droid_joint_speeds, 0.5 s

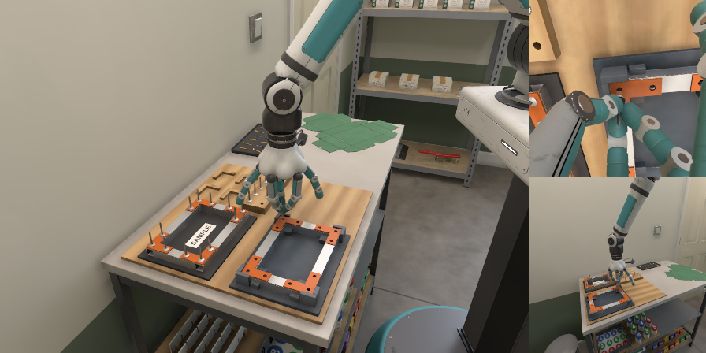R joints -7 39 106 0 35 -91, 573 62 79, 0 0 -100, -14 99 0, 0, tips 0 -6 146, 89 -29 145, 6 7 146, -5 6 147, -91 -30 145. Torso joints 775. Base. Camera 576 779 560, 4 -87 -50, -100 -3 -3

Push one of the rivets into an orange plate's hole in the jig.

[0.00, 0.05, -0.01, 0.00, -0.04, 0.00, 1.00, 0.000, 0.000, 0.000, 0.000, 0.000, 0.000, 0.000, 0.000, 0.000, 0.000, 0.000, 0.000, 0.000, 0.000, 0.000, 0.000, 0.000, 0.000, 0.000]
